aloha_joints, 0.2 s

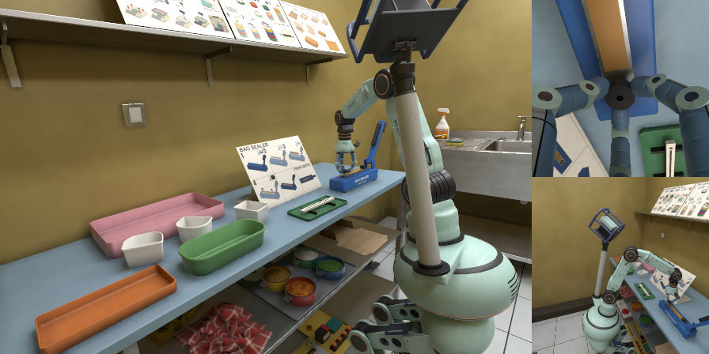R joints 28 6 101 7 62 -167, 387 -195 101, 1 1 -100, -72 69 0, 22, tips 0 -20 146, 17 9 146, -16 9 146. Torso joints 146. Base. Camera -306 971 435, 71 -66 -25, -69 -72 -7
[0.489, 0.108, 1.771, 0.117, 1.087, -2.915, 0.15, 0.000, -0.020, 0.146, 0.017, 0.009, 0.146, -0.016, 0.009, 0.146, 0.146, 0.000, 0.000, 0.000]

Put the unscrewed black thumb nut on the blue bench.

[0.492, 0.102, 1.744, 0.116, 1.118, -2.751, 0.05, 0.000, -0.014, 0.144, 0.012, 0.005, 0.144, -0.012, 0.006, 0.144, 0.146, 0.000, 0.000, 0.000]
